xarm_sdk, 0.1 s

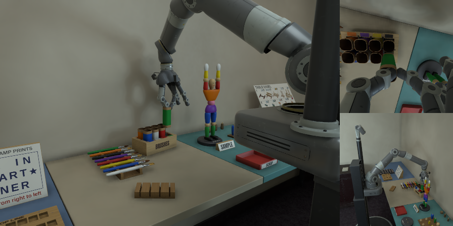R 711 65 206, 3 -9 -100, 29 -95 9, 0, tips 0 -10 175, 30 95 177, 0 9 177, -30 99 175. Base. Camera -312 593 403, 87 -45 -20, -46 -89 0
arm.set_servo_cartesian([711.0, 65.2, 205.8, 174.7, -0.3, 16.9])
arm.set_gripper_position(0)
arm.move_thumb(0.0, -10.4, 175.1)
arm.move_index(30.3, 94.5, 176.6)
arm.move_middle(0.0, 8.8, 177.2)
arm.move_ring(-30.3, 99.0, 175.0)
base.move(0.0, 0.0, 0.0)

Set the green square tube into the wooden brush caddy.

arm.set_servo_cartesian([710.7, 65.3, 182.9, 174.4, -0.3, 16.8])
arm.set_gripper_position(2)
arm.move_thumb(0.0, 1.1, 169.4)
arm.move_index(30.3, 94.1, 176.8)
arm.move_middle(0.0, -10.1, 168.3)
arm.move_ring(-30.3, 98.9, 175.1)
base.move(0.1, 0.0, 0.0)
